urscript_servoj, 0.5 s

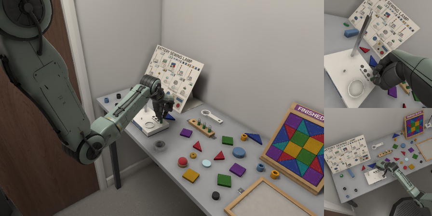R joints -4 6 102 3 -71 -4, 616 66 78, 0 0 -100, 99 14 0, 4, tips 20 44 148, 31 66 150, 8 67 149, -13 51 67. Torso joints 785. Base. Camera -83 -489 704, 66 52 -54, 63 -78 2
servoj([-0.0713, 0.1065, 1.7749, 0.0437, -1.2341, -0.0662])
rq_move(247)
set_thumb([0.020, 0.044, 0.148])
set_index([0.031, 0.066, 0.150])
set_middle([0.008, 0.067, 0.149])
set_ring([-0.013, 0.051, 0.067])
set_torso([0.785])
set_base([0.000, 0.000, 0.0000])

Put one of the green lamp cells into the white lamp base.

servoj([-0.0733, 0.0955, 1.7156, 0.0437, -1.1635, -0.0675])
rq_move(255)
set_thumb([0.021, 0.054, 0.145])
set_index([0.029, 0.061, 0.148])
set_middle([0.008, 0.062, 0.147])
set_ring([-0.013, 0.051, 0.068])
set_base([0.000, 0.000, -0.0002])
